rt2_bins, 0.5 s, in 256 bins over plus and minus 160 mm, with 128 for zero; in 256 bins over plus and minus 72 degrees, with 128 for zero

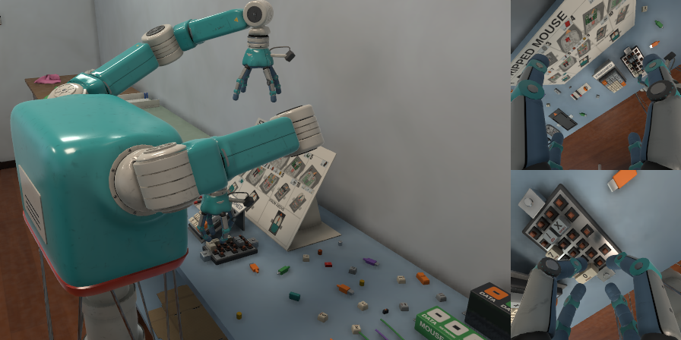R 310 21 69, 2 -1 -100, -100 5 -2, 35, tips 0 -23 123, 25 0 124, 0 25 124, -27 0 124. L 513 128 406, 0 0 -100, 0 -100 0, 126, tips 0 73 123, 73 0 123, 0 -73 123, -73 0 123. Base. Camera -262 -961 702, 54 76 -37, 82 -57 1

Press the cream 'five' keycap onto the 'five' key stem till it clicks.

0 142 39 131 128 128 138 196 128 128 128 126 128 128 128 126 128 132 128 128 128 128 128 128 128 128 0 128 128 128 128 128 128 128 128 128 128 128 128 128 128 128
